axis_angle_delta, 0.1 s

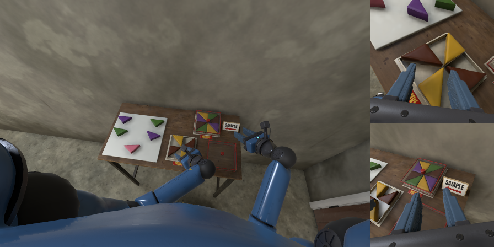R 491 -199 194, 69 44 -58, 54 -84 0, 38. L 414 67 56, 52 52 -68, 71 -70 0, 56. Base. Camera 98 9 855, 53 7 -85, 13 -99 0

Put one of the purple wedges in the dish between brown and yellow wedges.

right position: 0.0 0.0 0.0
left position: 1.4 2.9 1.3; rotation: 0.22 -0.16 0.96 5.2
base: 0.0 0.0 0.0
